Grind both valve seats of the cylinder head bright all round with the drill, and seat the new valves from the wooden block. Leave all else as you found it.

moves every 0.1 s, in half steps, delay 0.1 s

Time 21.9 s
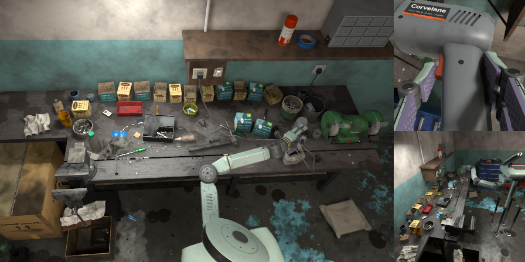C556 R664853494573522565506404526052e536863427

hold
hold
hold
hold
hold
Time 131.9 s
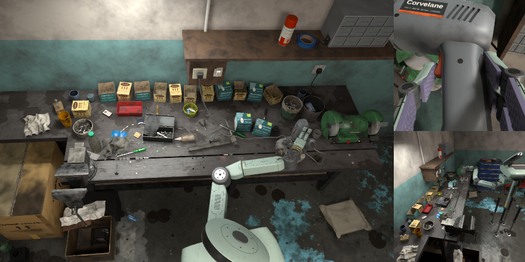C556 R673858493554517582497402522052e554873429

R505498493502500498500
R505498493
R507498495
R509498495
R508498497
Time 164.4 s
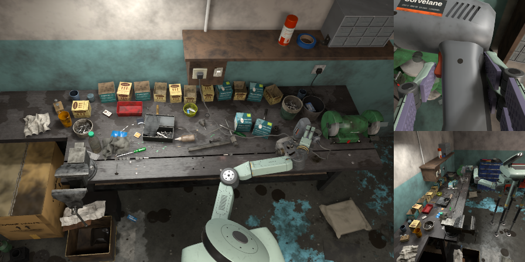C556 R679859496547518586496403523052e564871427

R492492497
R493492495
R493492495
R495492493
R495494491
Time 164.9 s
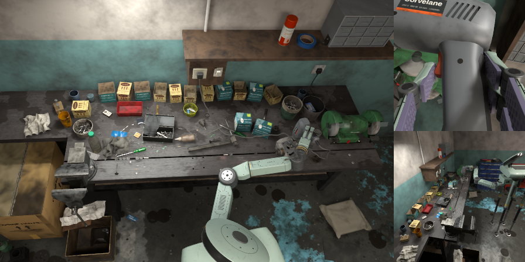C556 R678859495547517586495403522052e563872427

hold
R497494493
R497492492
R497492490
R497492492
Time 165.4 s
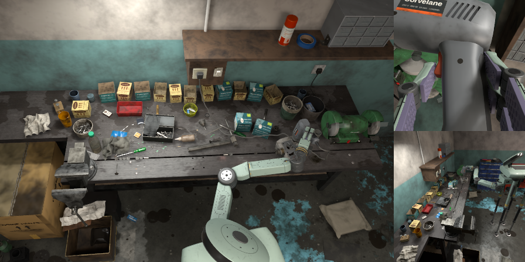C556 R678859494547516587494402521052e562872427

R499494492
R501494492
R503494490
R503494490
R503494492
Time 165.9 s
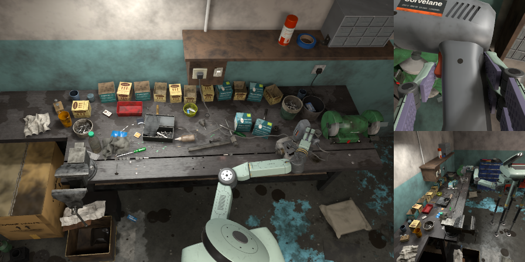C556 R678859493547515587495402520052e563872427

R503494492
R505494493
R505492493
R507492493
R507492493
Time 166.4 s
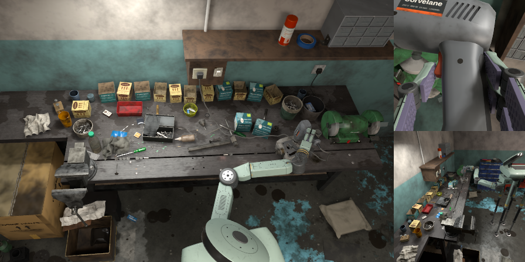C556 R679859492547515587495402520052e564872427

R507492495
R507492495
R507492497
R507492497
R506492499
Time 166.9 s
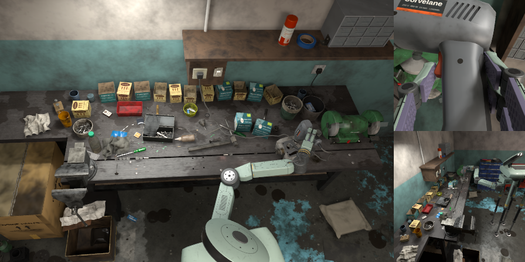C556 R681859493546516587497402520052e566872427

R506490499
R506490499
R506490499
R506490501
R504492501
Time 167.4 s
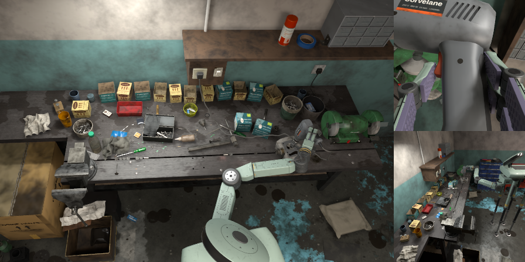C556 R682859494546517587497402521052e568871426

R502492500
R502490502
R501490504
R499490504
R499492504
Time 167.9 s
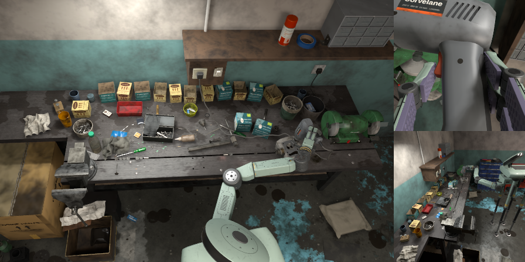C556 R682859495546518587498402522052e568871426

R497490504
R497490504
R495490503
R495492503e492498503
R493492503
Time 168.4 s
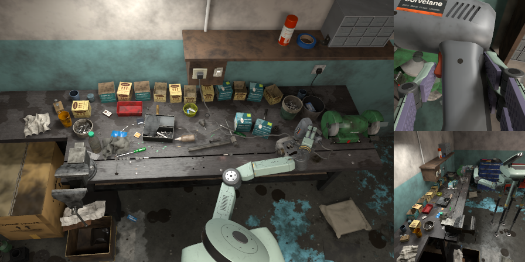C556 R681859496546519587497403523052e568871426

R493490503
R494490501
R494490501
R492490499
R492492499
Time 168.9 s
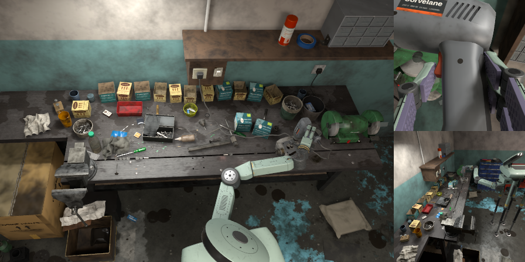C556 R680859497547519587496403523052e566870426

R492492499
R492492499
R490492497
R493492495
R493492495
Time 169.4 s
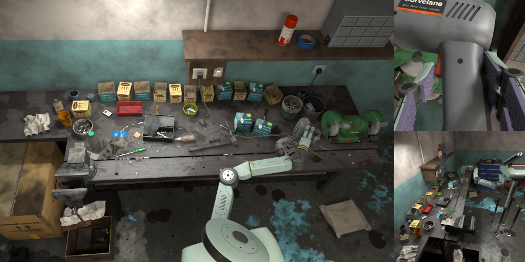C556 R678859496547518586495403523052e564871427

R495492495
R495494493
R495494493
R495494491
R495492491
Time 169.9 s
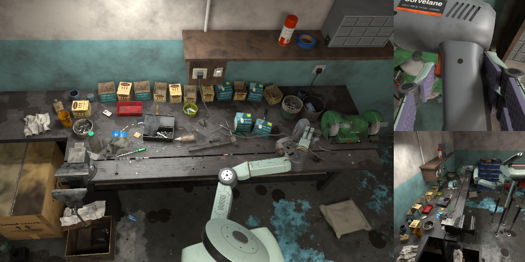C556 R678859495547517586494403522052e562872427

R497492492
R497492492
R499492492
R499494492
R501494492
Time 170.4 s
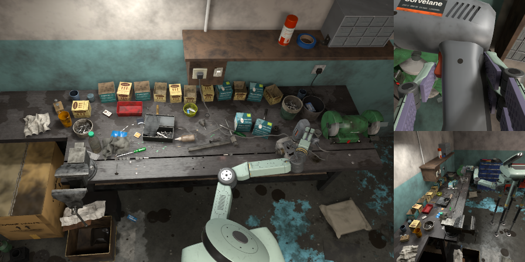C556 R678859493547516587494402521052e562872427

R501494490
R503494490
R503494492
R505494493
R505492493
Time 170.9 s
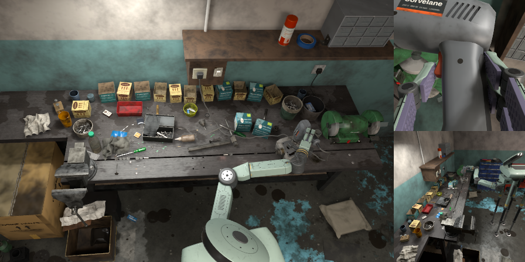C556 R679859492547515587495402520052e563872427

R505492493
R505492493
R507492495
R507492495
R507492495
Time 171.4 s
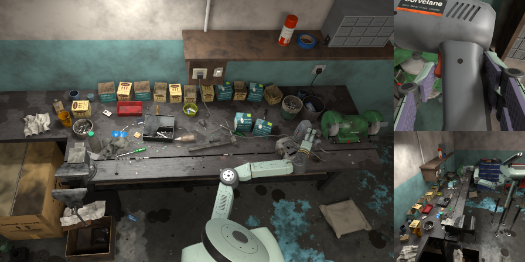C556 R680859492546516587496402520052e564872427

R507492497
R507492497
R507492497
R507490497
R506492499
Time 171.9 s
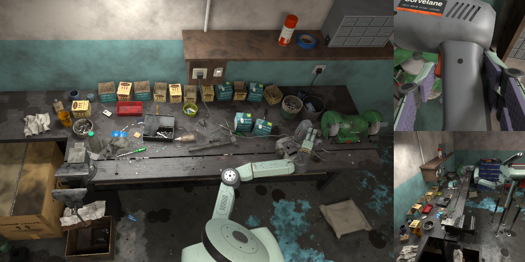C556 R681859493546516587497402520052e566872426

R504492499
hold
hold
hold
hold
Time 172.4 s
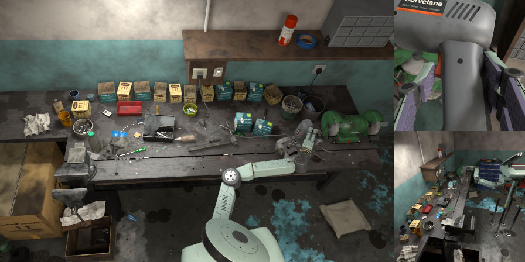C556 R682859493546517587497402520052e567871426

hold
R502490498
R504490501
R504490501
R504492501
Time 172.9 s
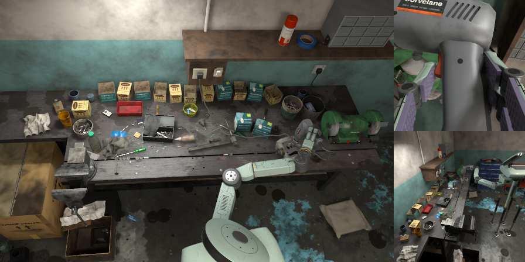C556 R682859494546518587498402521052e568871426

R502492502
R499490504
R499490504
R499490504
R497492504
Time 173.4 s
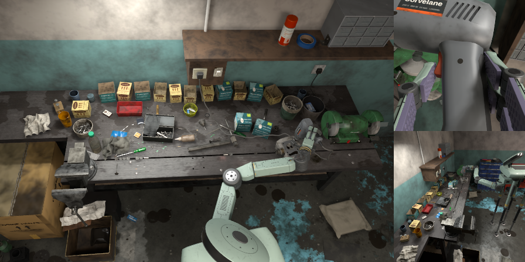C556 R682859495546519587498403522052e568871426

R497490504
R495492503
R495490503
R493490503
R493490503
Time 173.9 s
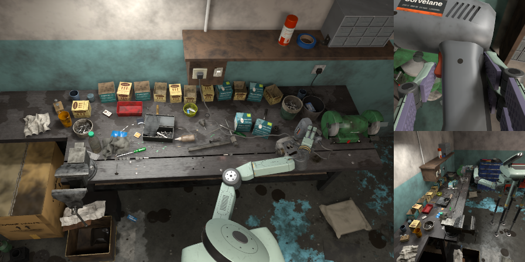C556 R681859496546519587497403523052e567871426

R492490501
R492492501e489498505
R492492499
R492494499
R492500497
